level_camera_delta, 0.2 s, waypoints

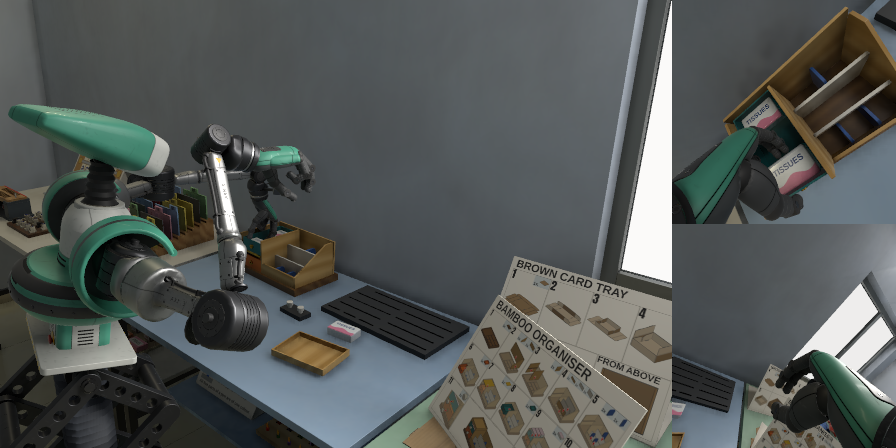R -72 350 1196, 43 87 26, 74 -50 45, 18, tips 15 30 124, 24 63 125, 7 63 125, -10 41 66, -21 39 59. L -249 723 1897, -37 87 -32, -62 -49 -62, 61, tips 15 -9 124, 24 -85 125, 6 -85 126, -10 -40 66, -21 -39 60. Base. Camera 1605, 0 33 94, 100 -1 0

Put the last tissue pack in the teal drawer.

R500500500501500501499t500501500m500499500r500500500l501501500 L500478499501500498502t500501500i500499500m500498500r500500499l500500500 B500500500
